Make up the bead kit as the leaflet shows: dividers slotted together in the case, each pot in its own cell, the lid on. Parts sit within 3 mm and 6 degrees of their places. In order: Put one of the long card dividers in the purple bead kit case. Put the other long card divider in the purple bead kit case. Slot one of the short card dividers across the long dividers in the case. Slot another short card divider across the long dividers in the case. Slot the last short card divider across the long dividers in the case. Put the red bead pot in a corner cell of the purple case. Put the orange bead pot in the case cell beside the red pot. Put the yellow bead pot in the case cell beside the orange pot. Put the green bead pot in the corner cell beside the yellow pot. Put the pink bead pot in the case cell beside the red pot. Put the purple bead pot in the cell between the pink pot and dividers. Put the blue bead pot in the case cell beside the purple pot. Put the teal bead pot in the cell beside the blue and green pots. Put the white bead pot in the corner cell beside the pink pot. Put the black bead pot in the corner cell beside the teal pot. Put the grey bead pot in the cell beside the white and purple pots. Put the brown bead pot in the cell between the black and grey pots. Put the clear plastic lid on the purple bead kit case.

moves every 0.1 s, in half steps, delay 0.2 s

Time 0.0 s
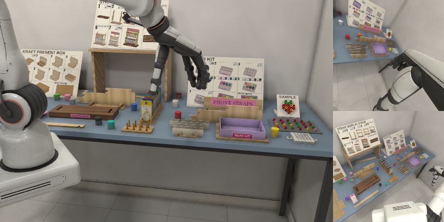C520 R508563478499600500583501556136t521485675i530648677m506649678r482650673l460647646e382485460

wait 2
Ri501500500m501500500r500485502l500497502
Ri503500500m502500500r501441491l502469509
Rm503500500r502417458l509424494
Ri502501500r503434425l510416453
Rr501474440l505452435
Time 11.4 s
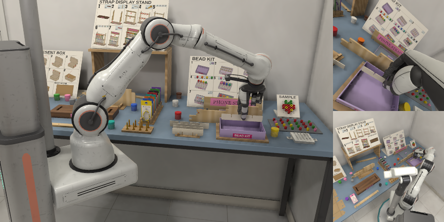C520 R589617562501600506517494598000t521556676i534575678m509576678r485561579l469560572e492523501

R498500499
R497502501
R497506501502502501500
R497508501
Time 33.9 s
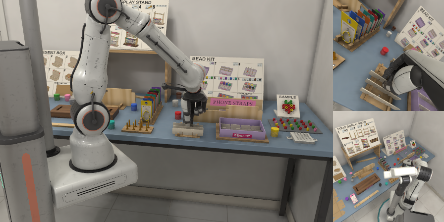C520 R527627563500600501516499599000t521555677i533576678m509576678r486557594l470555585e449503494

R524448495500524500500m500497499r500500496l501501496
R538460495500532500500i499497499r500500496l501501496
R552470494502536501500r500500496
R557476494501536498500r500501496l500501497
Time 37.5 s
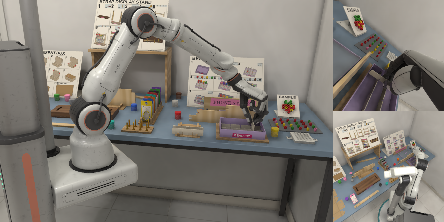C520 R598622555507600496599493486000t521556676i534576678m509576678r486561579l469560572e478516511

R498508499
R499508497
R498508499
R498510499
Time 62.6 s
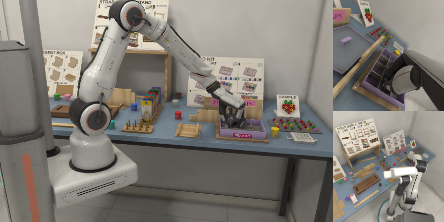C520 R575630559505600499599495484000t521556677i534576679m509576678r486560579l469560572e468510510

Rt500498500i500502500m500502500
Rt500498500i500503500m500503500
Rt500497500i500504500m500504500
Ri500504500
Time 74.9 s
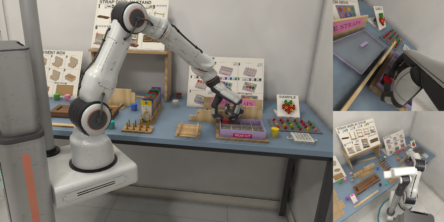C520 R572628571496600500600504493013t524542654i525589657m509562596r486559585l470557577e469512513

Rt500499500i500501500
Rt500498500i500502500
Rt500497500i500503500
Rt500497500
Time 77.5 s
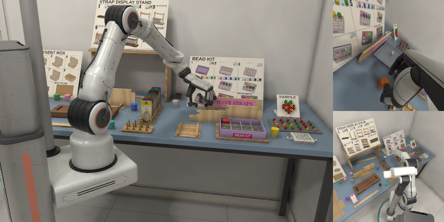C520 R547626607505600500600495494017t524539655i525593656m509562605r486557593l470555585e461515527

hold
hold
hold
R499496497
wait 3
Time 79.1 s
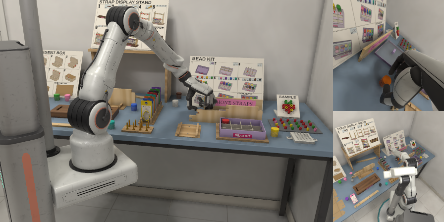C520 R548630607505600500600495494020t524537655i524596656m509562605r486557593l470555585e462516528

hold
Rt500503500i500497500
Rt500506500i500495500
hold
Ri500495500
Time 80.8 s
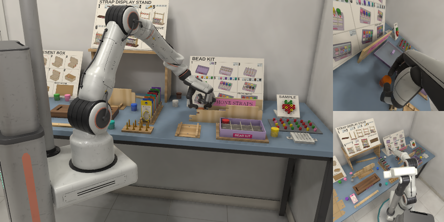C520 R548625607505600500600495494013t525541655i525589656m509562594r486558584l470558576e461514526

R526426453500506500500
R538434436499516502500
R544446426501528503500
R547460421501532503500
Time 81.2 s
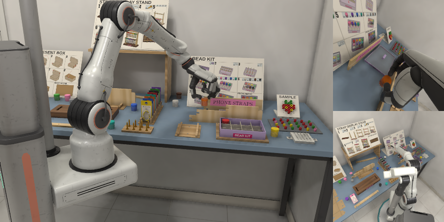C520 R553609598505600500599495488014t525541655i525589656m509563591r486560582l469559574e459510518

R551472419501532503500
R561486420501534503500
R570500425501534503500
R576518438499534502500
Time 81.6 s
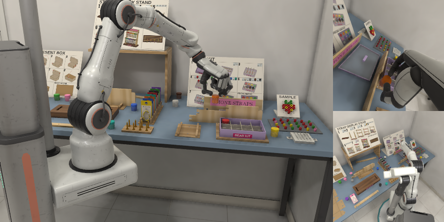C520 R564603581502600501593498464014t525541655i525589656m509563591r486560582l469559574e462510515

R577532448500534500500
R565546462500530500500
R543552474501524498500
R522548487501516498500
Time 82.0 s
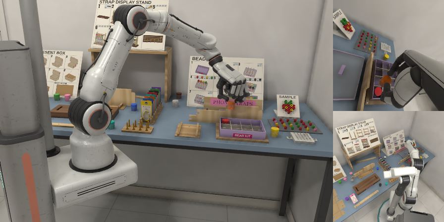C520 R580610569500600502582501443014t525541655i525589656m509563591r486560582l469559574e473516519

R506538494
R498520499
hold
hold
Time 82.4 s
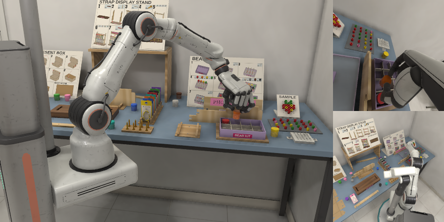C520 R583618568501600502578501437014t525541655i525589656m509563591r486560582l469559574e477519521

hold
hold
hold
R498500499
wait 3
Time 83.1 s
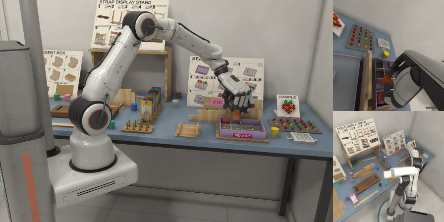C520 R583618568501600502578500437014t525541655i525589656m509563591r486560582l469559574e477519521

R498502499499500502500
R498510499497500505500
R500518500
R500522500500500504500
R498524499
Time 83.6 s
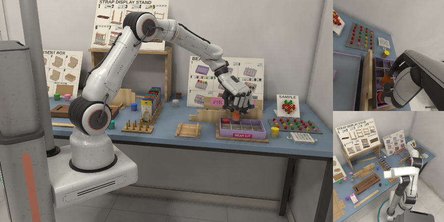C520 R583620568499600501578501437014t525541655i525589656m509563591r486560582l469559574e479521523

R499524497500500500500
R499524497
R498522499
R498516499
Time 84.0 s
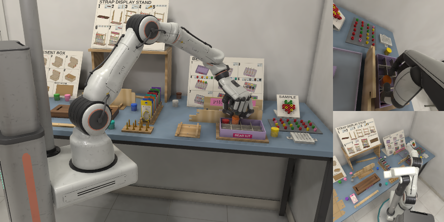C520 R583626568497600500578502437014t525541655i525589656m509563591r486560582l469559574e480522524

R499510497
hold
hold
hold
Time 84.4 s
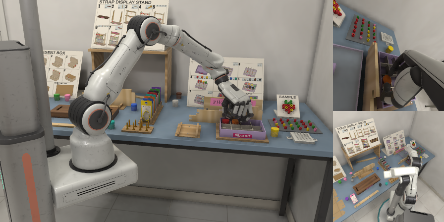C520 R583629568498600500578502437014t525541655i525589656m509563591r486560582l469559574e481523524

Rt500502499i500498499
Rt500501500i500499500
Rt500499500i500501500
Rt500498500i500502500
Rt500497500i500503500
Rt500499500i500504500m500499504r500499503l500499502
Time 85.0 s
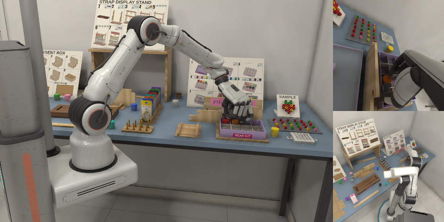C520 R583629568498600500578502437014t524540655i525589656m509563591r486560582l469559574e481523524

Rm500499508r500497505
Rt500501500m500500509r500496505l501497505
R498486499m500500508r500497505l501497505
R498466499m500500506r500500503l501498504
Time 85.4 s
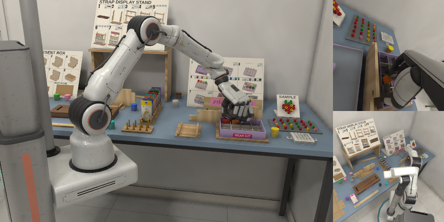C520 R583629568498600500578502437017t524539655i525593656m509562597r486558586l469558576e481523524

R508450491500504500500r500500503l501500502
R524446479502512501500r500500503l501500503
R547454468502518501500
R571464459502522501500r500501502l500500502
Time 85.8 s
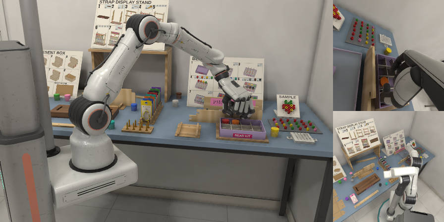C520 R584622567498600501576502435017t524539655i525593656m509562605r486556591l470555581e481522523

R586478453502524501500l500501502
R592490455502524501500r499501501
R587500459502524501500l500500501
R576506466501520498500
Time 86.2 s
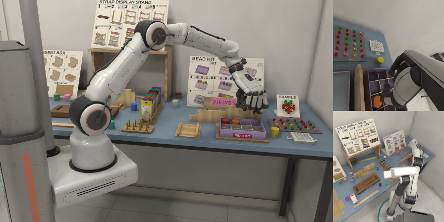C520 R600615558497600503564504423017t524539655i525593656m509562605r486557593l470555584e493533524

R564508471501516498500
R551514477501514498500
R541526482501514498500
R532534489501512498500
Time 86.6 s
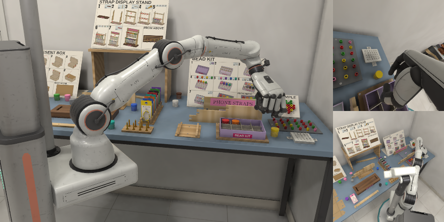C520 R616616551497600504551505414017t524539655i525593656m509562605r486557594l470555585e507551525

R518538492500508500500
R506538494
R498524499
R497506501501500498500
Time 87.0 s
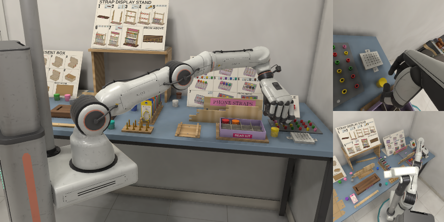C520 R622624549497600505545506411017t524539655i525593656m509562605r486557594l470555585e512566526

hold
hold
R498504499t499498500i499502500
R497510498
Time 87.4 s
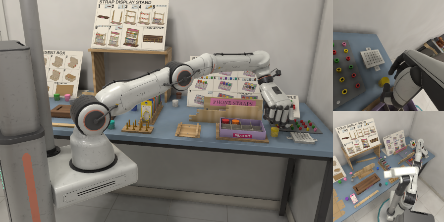C520 R622626549497600505545506411017t524539655i525593656m509562605r486557594l470555585e512564526

R497514498
R496514500t500499500i500501500
R497514501
R498510499
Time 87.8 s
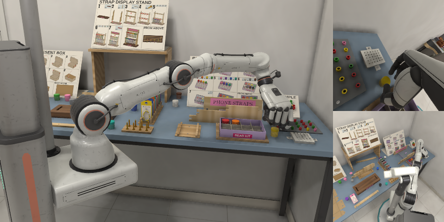C520 R622629549497600505545506411020t524538655i524595656m509562605r486557594l470555585e511563526

hold
hold
hold
hold
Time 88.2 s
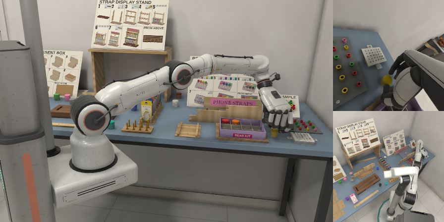C520 R622631549497600505545506411021t524537655i524596656m509562605r486557594l470555585e512563526

Rt500504500i500497500
Rt501506500i501495500
hold
Ri500495500m499500501
Rt500497500i500499500
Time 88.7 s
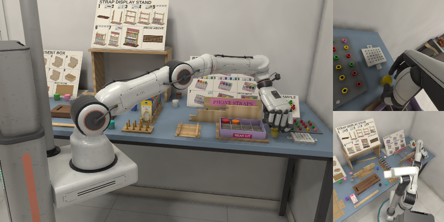C520 R622631549497600505545506411014t524542655i525592656m509562605r486557594l470555585e512563526

Rt500499499i500498499m500500498r500501498l501500498
R498498499t500501498i501497498m500499495r500500496l501501496
R498486499t500504499i500496499r500500496
R497472498m500500495r500500496l501501496
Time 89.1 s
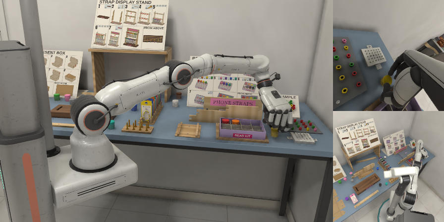C520 R622631549497600505545506411014t524541654i525590656m509562604r486557592l470555584e512563526

R494454499500496500500m500500495r500500496l501501497
R491444504500492500500t501504499i501496499m500500496r500501496l500501497
R476440513500486500500m500500496r500501496l500501497
R459448522500482500500m500501497r500501496l500501497
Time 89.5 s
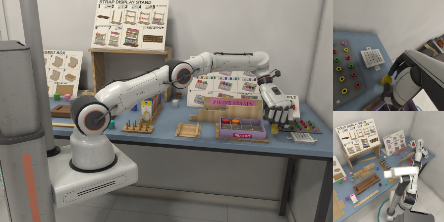C520 R621624549497600505547506412013t524541655i525589656m509561597r486557587l470557579e510559526

R447452531501478498500
R432462541503474499500m500502498r500502498l500501498
R421474546503472499500
R420486545501472498500
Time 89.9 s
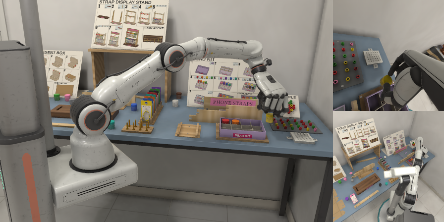C520 R612613555497600505559506420013t525541655i525589656m509562593r486558583l469558575e498538524

R428502539500474500500
R449520528502480501500
R472532516502486501500
R488534505
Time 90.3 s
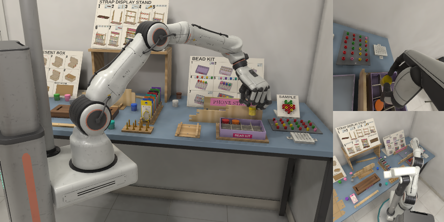C520 R596612565497600505575506434014t525541655i525589656m509563592r486560582l469559574e485525522

R497526498501498503500
hold
R499500497
hold
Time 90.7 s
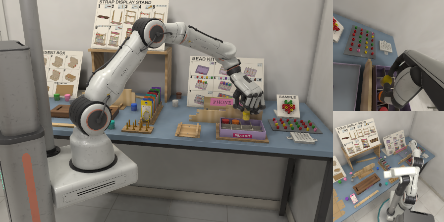C520 R594619566495600505578507437014t525541655i525589656m509563592r486560582l469559574e485525522

hold
R501502498503500502500
R501508498504502505500
R501516498
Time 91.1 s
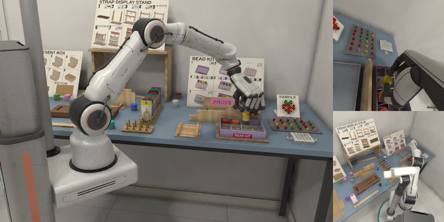C520 R594619567495600506578508437014t525541655i525589656m509563592r486560582l469559574e486525522

R498522499502500501500
R498524499
R498524499502500501500
R498524499
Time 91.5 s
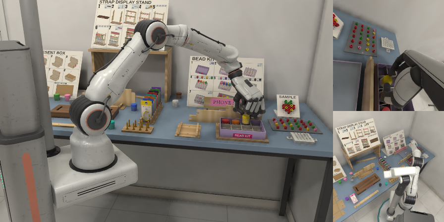C520 R594624567493599508577510437014t525541655i525589656m509563592r486560582l469559574e487527522

R499522497
R499516497
R498510499
hold
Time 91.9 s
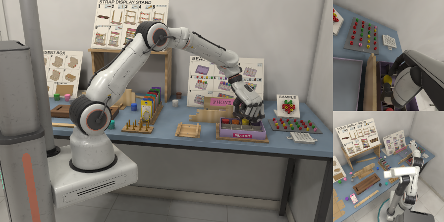C520 R594629566492599508577511437014t525541655i525589656m509563592r486560582l469559574e488528523

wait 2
Rt500502499i500498499
Rt501500500i500499500
Rt500499500i500501500
Rt500498500i500502500
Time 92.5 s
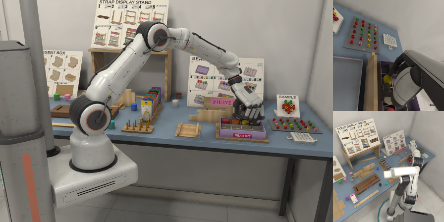C520 R594629567492599508577511437014t524541655i525589656m509563592r486560582l469559574e488528523

Rt500497500i500503500
Rt499496500i499505500m500499502r500499502l500499502
Rt499498500i499505500m500499507r500500505l501498505
Rm500500508r500499505l500499504
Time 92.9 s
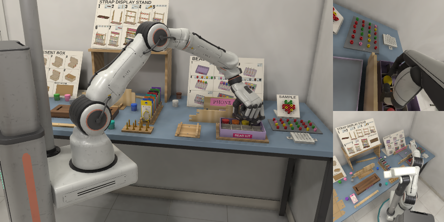C520 R594629567492599508577511437018t525538655i525592656m509563592r486560582l469559574e488528523

Rm500500508r499500505l501498506
Rt500501500m500499506r499501504l501498504
R498488499r500500503l501498504
R498464499500498500500m500500502r500500503l500500502
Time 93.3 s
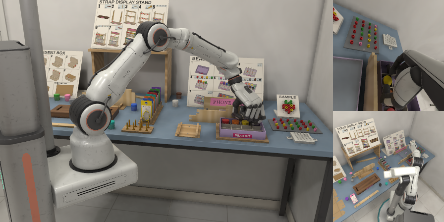C520 R594629567492599508577511437021t524537655i524596656m509562602r486559589l469556581e488528523

R487444502500492500500r500499502l500500502
R465438507498484499500r500499502
R440442518498476499500m500500501
R418454528498472499500r500499501l501500500
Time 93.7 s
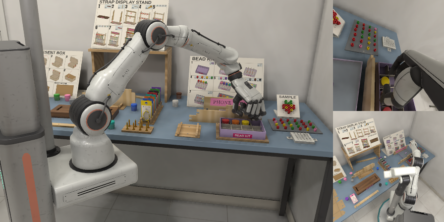C520 R592621567492599508580511440020t524537655i524596657m509562605r486558592l469555584e483523521

R404464536498470499500
R400474538500470500500
R402480539500470500500
R401482541500470500500
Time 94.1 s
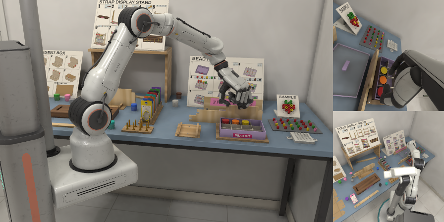C520 R574612574493600505591509459020t524537655i524596657m509562605r486557593l470555585e468513516

R401484541500472500500
R398486542500470500500
R398486542500470500500
R399486540502470501500
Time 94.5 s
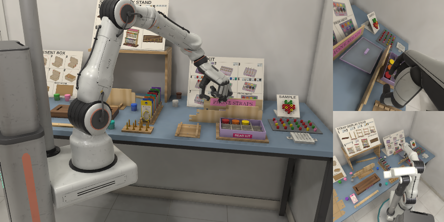C520 R552608583494600503598507480020t524537655i524596657m509562606r486557593l470555585e455507510

R398488542501470503500
R401488541499472502500
R398488542502470501500
R398490542502470501500
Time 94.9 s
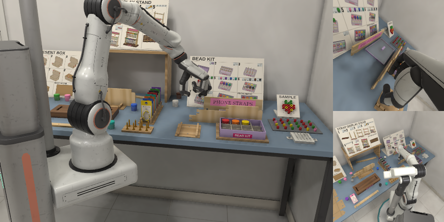C520 R530606593494600500600506503020t524537655i524596657m509562606r486557593l470555585e446504504

R398490542502470501500
R399490540502470501500
R399492540501470503500
R401492541501470503500
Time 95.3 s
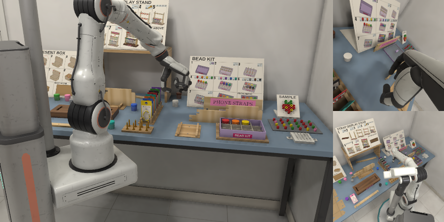C520 R508604602496600499597504526020t524537655i524596657m509562606r486557593l470555585e440503499

R401494541502470501500
R398494542502470501500
R399494540502470501500
R398496542502470501500
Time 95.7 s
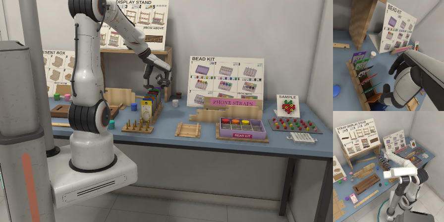C520 R486602611497600499588503547020t524537655i524596657m509562606r486557593l470555585e438502497

R401498541502472501500
R400498543502470504500
R401498541502470504500
R401498541502470501500
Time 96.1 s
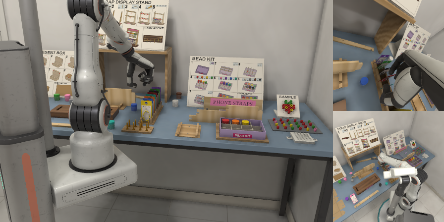C520 R463602621499600498576502565020t524537655i524596657m509562606r486557593l470555585e436502499

R401500541502470501500
R401500541503470502500
R399504540503470502500
R398502542503470502500
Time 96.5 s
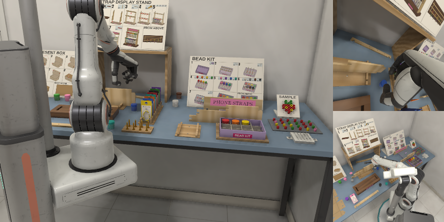C520 R441602630500600498558501581020t524537655i524596657m509562606r486557593l470555585e434503504

R401504541503470502500
R398506542503470502500
R400506543503470502500
R400506543502470504500
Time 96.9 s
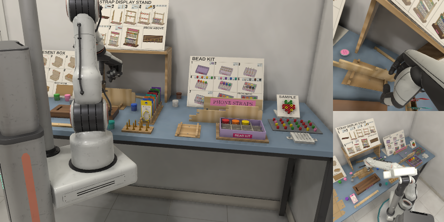C520 R419603639501600500538500592020t524537655i524596657m509562606r486557593l470555585e431505512

R401506541503470502500
R398508542503470502500
R400510543503470502500
R403510542503470502500
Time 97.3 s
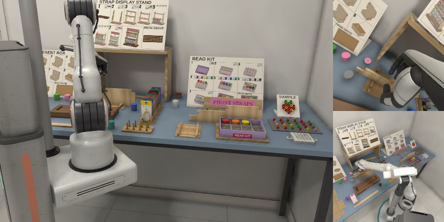C520 R397605648501600501516499599020t524537655i524596657m509562606r486557593l470555585e425509521

R403510542502470504500
R401510541502470504500
R401514541505472503500
R401516541505472503500
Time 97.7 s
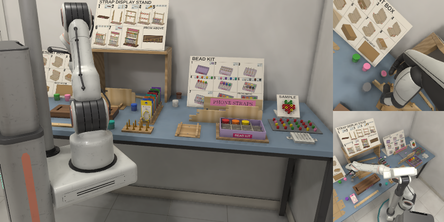C520 R375608658501600501493499600020t524537655i524596657m509562606r486557593l470555585e418516533

R405520542502470504500
R407526543504470505500
R417538537504472505500
R438550526504476505500
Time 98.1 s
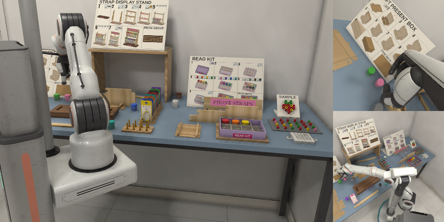C520 R353612667500600503471498596020t524537655i524596657m509562606r486557593l470555585e410527544

R462554517502482504500
R485550510502492504500
R500534504502498504500
hold
